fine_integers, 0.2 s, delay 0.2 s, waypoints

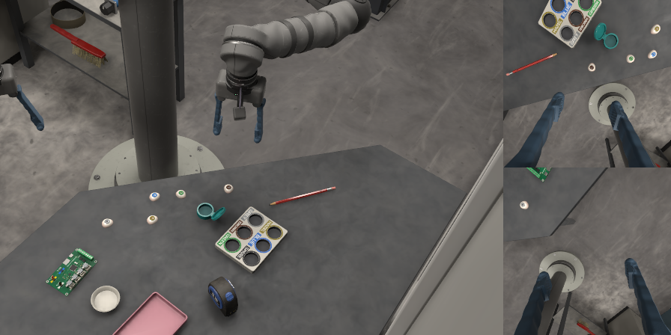R 510 -293 995, 0 1 -100, 19 -98 0, 124. L 511 208 967, 1 1 -100, -30 -96 -1, 78. Camera 1432 62 2048, -60 12 -79, 10 99 7
50996,-29267,99506,-31221,-3002,-23,12400,51121,20755,96681,-30924,4667,-56,7780

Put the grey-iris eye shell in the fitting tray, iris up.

50926,-30706,99506,-31272,-2990,-11,12400,55068,11234,92361,-29547,10013,-290,6076
